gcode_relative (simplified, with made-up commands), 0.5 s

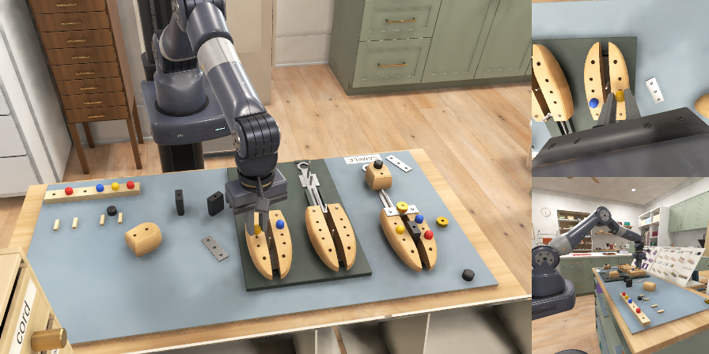R 670 43 92, 0 0 -100, 11 -99 0, 17. Base. Camera 1285 -153 766, -72 25 -64, 32 95 1

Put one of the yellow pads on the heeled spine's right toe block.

G91 G1 X0.4 Y0.7 Z-16.9 A0.0 B0.0 C0.0 S10.8
